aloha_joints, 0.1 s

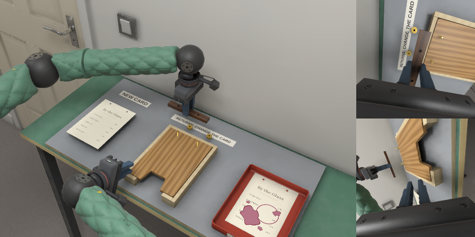R joints 89 40 -94 138 23 -79 -3, 656 0 105, 83 30 -46, -43 -16 -89, 13. L joints 90 23 -78 73 86 -101 160, 942 74 130, 0 0 -100, -94 -35 0, 21. Torso joints 573. Base. Camera 331 -679 1026, 43 57 -69, 80 -60 0
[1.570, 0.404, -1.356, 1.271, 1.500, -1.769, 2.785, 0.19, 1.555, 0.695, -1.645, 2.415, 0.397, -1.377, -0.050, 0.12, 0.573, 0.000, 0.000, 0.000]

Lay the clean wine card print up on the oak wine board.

[1.565, 0.406, -1.358, 1.275, 1.497, -1.764, 2.786, 0.00, 1.525, 0.559, -1.661, 2.412, 0.292, -1.498, 0.017, 0.12, 0.578, 0.000, 0.000, 0.000]
